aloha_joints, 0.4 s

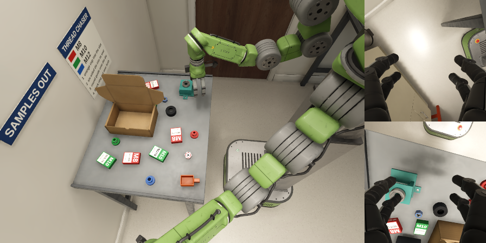R joints -10 -26 85 56 113 156 18, 456 -128 966, -1 0 -100, -26 97 0, 96, tips 18 -58 147, 18 54 147, -18 54 147, -18 -54 147. L joints 44 46 -5 77 70 -160 87, 478 578 964, 0 1 -100, -50 -87 -1, 95, tips 18 57 147, 18 -53 147, -18 -53 147, -18 53 147. Torso joints 742. Camera 394 525 1703, 13 -51 -85, -99 -13 -7
[0.762, 0.797, -0.085, 1.344, 1.225, -2.791, 1.511, 0.75, 0.018, 0.057, 0.147, 0.018, -0.053, 0.147, -0.018, -0.053, 0.147, -0.018, 0.053, 0.147, -0.179, -0.447, 1.475, 0.984, 1.981, 2.719, 0.322, 0.76, 0.018, -0.058, 0.147, 0.018, 0.054, 0.147, -0.018, 0.054, 0.147, -0.018, -0.054, 0.147, 0.742]

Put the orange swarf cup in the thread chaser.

[0.698, 0.472, 0.329, 1.270, 1.325, -2.888, 1.169, 0.53, 0.018, 0.045, 0.147, 0.018, -0.035, 0.147, -0.018, -0.035, 0.147, -0.018, 0.035, 0.147, -0.159, -0.125, 1.252, 0.826, 2.121, 2.542, 0.166, 0.53, 0.018, -0.045, 0.147, 0.018, 0.035, 0.147, -0.018, 0.035, 0.147, -0.018, -0.035, 0.147, 0.742]
